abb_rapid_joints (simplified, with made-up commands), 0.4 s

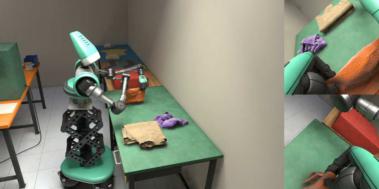R joints 54 16 -52 112 67 -85 -15, 366 94 956, 0 2 -100, 0 100 2, 4, tips 15 33 125, 22 52 126, 4 52 127, -13 48 122, -28 49 109. L joints 64 28 -41 79 85 -90 -53, 545 93 956, 0 -2 -100, 0 100 -2, 3, tips 15 -33 125, 22 -51 126, 3 -51 127, -13 -48 122, -28 -49 109. Torso joints 252. Base. Camera 77 -1810 1841, 22 87 -43, 97 -24 1
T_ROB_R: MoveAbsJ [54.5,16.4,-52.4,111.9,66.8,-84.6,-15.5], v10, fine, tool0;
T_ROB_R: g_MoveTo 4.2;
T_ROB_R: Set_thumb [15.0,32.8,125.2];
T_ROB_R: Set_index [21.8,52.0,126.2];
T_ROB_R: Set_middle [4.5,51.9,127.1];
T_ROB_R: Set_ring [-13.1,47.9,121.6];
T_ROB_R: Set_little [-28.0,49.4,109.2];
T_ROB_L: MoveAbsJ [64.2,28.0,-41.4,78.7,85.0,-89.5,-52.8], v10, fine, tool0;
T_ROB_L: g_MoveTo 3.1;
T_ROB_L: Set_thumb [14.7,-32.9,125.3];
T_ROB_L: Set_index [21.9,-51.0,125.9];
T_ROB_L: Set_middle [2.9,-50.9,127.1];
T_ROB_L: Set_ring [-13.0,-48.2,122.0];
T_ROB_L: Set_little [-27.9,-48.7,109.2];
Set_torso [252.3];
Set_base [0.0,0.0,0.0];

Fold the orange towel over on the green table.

T_ROB_R: MoveAbsJ [51.9,22.5,-49.4,117.2,69.8,-85.5,-16.9], v100, fine, tool0;
T_ROB_R: g_MoveTo 0.0;
T_ROB_R: Set_thumb [20.3,74.2,105.1];
T_ROB_R: Set_index [18.3,27.6,114.0];
T_ROB_R: Set_middle [5.0,37.2,119.2];
T_ROB_R: Set_ring [-12.8,47.0,121.2];
T_ROB_R: Set_little [-27.9,49.4,109.2];
T_ROB_L: MoveAbsJ [64.6,24.3,-43.1,79.4,82.9,-87.9,-49.2], v100, fine, tool0;
T_ROB_L: g_MoveTo 0.0;
T_ROB_L: Set_thumb [20.2,-74.7,105.0];
T_ROB_L: Set_index [18.6,-28.2,115.2];
T_ROB_L: Set_middle [5.4,-37.3,119.3];
T_ROB_L: Set_ring [-12.6,-46.8,121.3];
T_ROB_L: Set_little [-27.9,-48.7,109.3];
Set_base [0.1,0.0,0.0];
